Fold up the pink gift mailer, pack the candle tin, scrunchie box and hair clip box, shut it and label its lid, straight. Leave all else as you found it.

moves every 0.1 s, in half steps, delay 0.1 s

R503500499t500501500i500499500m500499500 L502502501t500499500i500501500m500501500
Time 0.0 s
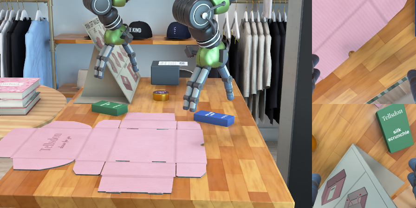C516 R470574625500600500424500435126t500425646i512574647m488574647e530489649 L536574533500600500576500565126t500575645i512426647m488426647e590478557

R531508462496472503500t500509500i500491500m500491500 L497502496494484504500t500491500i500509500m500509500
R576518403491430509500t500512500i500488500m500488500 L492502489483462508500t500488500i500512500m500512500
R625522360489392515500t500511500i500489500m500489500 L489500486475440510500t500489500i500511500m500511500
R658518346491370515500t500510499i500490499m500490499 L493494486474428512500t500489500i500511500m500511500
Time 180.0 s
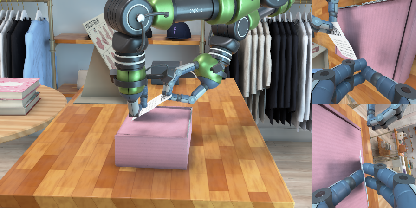C516 R511569526417543464452413507000t500494644i512505646m488507646e604502607 L491568500509570571492572431000t500504644i512495646m488496646e561504516

R520538500498500477500t500510497i500489495m500490496 L514520639509498500500
R513536500496500476500 L514520641509500500500
R510532498498500477500 L513520632509500500500
R505522498 L510514593507500499500
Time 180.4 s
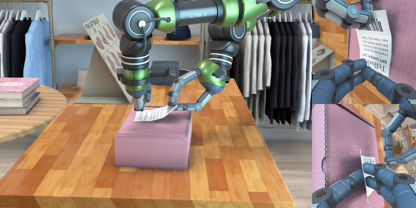C516 R514575526424553463440420508000t500494645i512505647m488507647e602501605 L493571523509567574492575434000t500504644i512495646m488496646e568506523

R504512500500500491500 L506508549
hold
hold
hold
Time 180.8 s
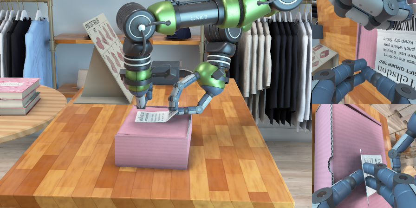C516 R514577525427557463436424508000t500494645i512505647m488507647e600500604 L494572532509565576493576436000t500504644i512495646m488496646e571507525

hold
L502500501
L501500503
R504502502 L501498503
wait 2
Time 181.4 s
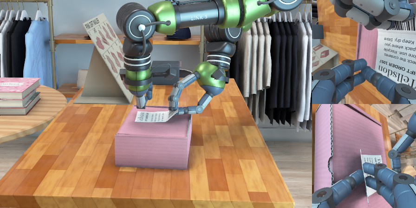C516 R514577525427558463436424508000t500494645i512505647m488507647e600500604 L494572532509565576493576436000t500504644i512495646m488496646e571507525

hold
R503500499498504499500 L505504513
R502500496498508499500 L508508526502500501500
R502500496498508499500 L509510533
L509512528
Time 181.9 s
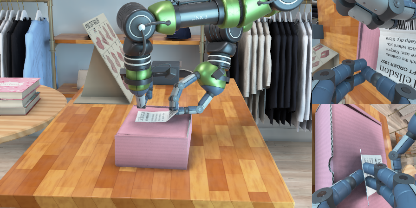C516 R514577525427558464436424510000t500494645i512505647m488507647e600500604 L494572534509565576493576436000t500504644i512495646m488496646e572507526

L507510519
hold
hold
hold
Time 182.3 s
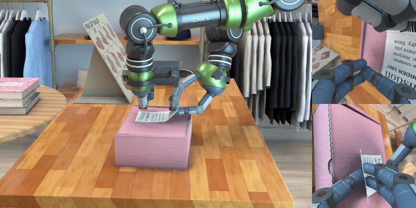C516 R514577525426558465436424511000t500494645i512505647m488507647e600500604 L495574537509564576493577436000t500504644i512495646m488496646e573507526

R497500501501504498500t500507497i500491496m500492497 L502506501
R495500502502506496500t500502499i500497499m500497499 L501510498
Rt500499500i500501500m500501500 L501516498
Rt500498500i500502500m500502500 L500522500
